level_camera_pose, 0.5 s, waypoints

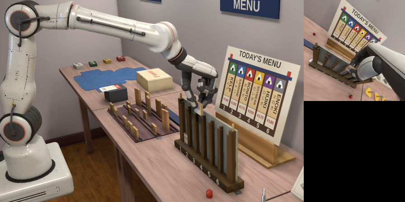R 129 468 1180, 1 100 1, 92 -1 39, 5, tips 21 53 176, 34 79 178, 9 79 178, -14 61 80, -31 59 73. Base. Camera 732, -3 36 93, 100 8 0
R532617545501600501592499539005t500500500i500500500m500500500r500500500l500500500 B500500500

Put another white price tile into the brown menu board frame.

R545619531502600501592498538000t501514495i499493498m500494497l501500500
